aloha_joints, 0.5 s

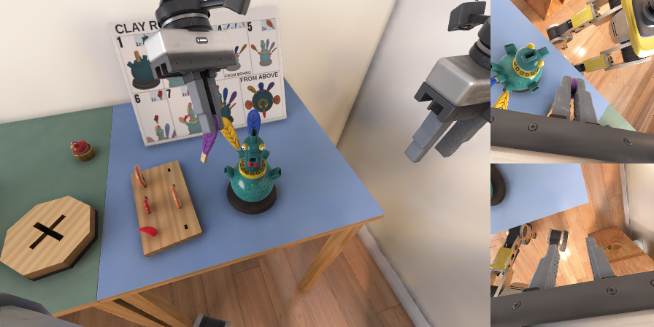R joints 130 43 -121 114 -64 78 -145, 390 -175 231, 0 0 -100, 42 -91 0, 37. L joints 115 41 -116 95 -35 85 108, 369 128 233, -49 -35 -80, -82 49 29, 6. Torso joints 359. Base. Head 13 50. Camera 115 17 467, 62 15 -77, 23 -97 0
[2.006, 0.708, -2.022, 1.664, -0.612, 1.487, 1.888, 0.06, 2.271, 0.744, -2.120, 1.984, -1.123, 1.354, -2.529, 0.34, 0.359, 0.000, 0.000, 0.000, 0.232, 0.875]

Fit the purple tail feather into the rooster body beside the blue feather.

[1.979, 0.352, -2.039, 1.180, -0.515, 1.610, 2.165, 0.00, 2.271, 0.744, -2.119, 1.984, -1.123, 1.354, -2.529, 0.34, 0.359, 0.000, 0.000, 0.000, 0.232, 0.874]
